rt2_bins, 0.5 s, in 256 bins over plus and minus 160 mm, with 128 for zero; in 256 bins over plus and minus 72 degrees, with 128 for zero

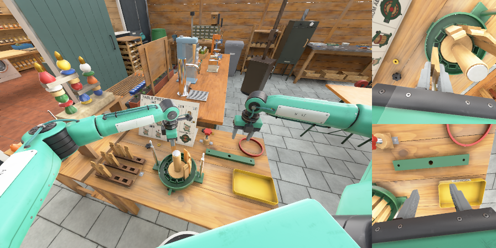R 482 -391 222, 0 0 -100, -41 -91 0, 60. L 559 -52 187, 0 0 -100, -100 8 0, 13. Base. Camera 137 -22 694, 72 -17 -67, -23 -97 0

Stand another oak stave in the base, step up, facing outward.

0 128 128 128 128 128 128 115 114 99 110 128 128 87 241 128 128 128
